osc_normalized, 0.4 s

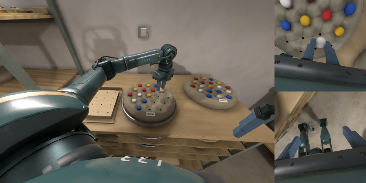R 323 -141 272, 0 0 -100, 0 -100 0, 110. L 532 197 142, -1 0 -100, 92 -39 -1, 26. Base. Head 36 40. Camera 98 51 482, 62 45 -64, 59 -80 0

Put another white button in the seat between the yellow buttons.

[0.000, 0.000, 0.000, 0.000, 0.000, 0.000, -1.00, -0.012, -0.009, -0.115, 0.000, 0.000, 0.000, 1.00, 0.000, 0.000, 0.000, 0.000, 0.000]
